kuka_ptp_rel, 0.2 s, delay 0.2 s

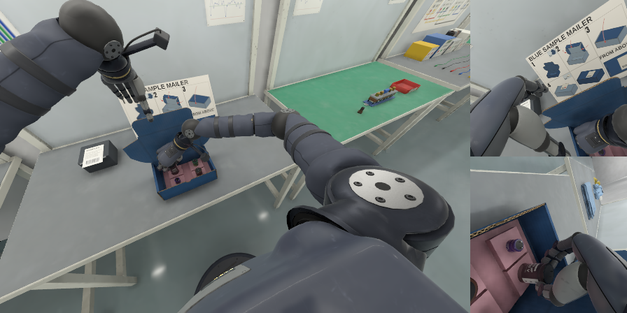R joints 67 32 -84 85 89 -41 -65, 589 -36 874, 43 7 -90, -18 98 0, 28, tips 16 24 124, 24 67 126, 7 67 125, -10 43 56, -22 42 51. L joints 95 8 -72 84 57 -98 68, 587 -45 1156, 0 0 -100, -100 0 0, 96, tips 15 12 123, 21 -106 124, 4 -106 125, -13 -107 122, -28 -104 102. Torso joints 715. Base. Camera 113 -42 1420, 52 -35 -78, -56 -83 0

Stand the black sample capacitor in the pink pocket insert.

R: PTP_REL {A1 -0.01, A2 -0.39, A3 -1.30, A4 -0.99, A5 0.83, A6 1.28, A7 -0.93}
R: GRIP(13.7)
L: PTP_REL {A1 -0.17, A2 0.07, A3 -0.09, A4 0.06, A5 -0.10, A6 0.14, A7 0.03}
SET_torso({t1 1.5})
